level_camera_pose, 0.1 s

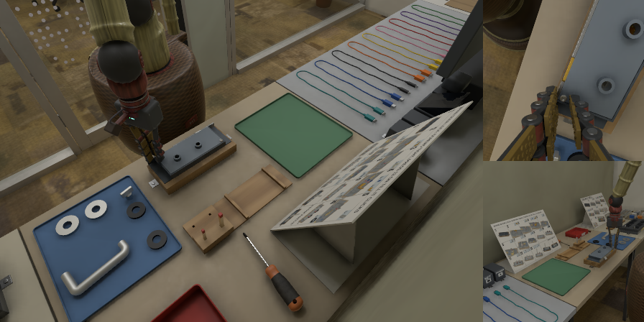R -240 591 510, 0 100 0, 91 0 -42, 15. Base. Camera 1479, -1 77 63, 100 1 0
R440648378500600500591500458015 B500500500

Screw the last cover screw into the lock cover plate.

R441648377501600500600499496000
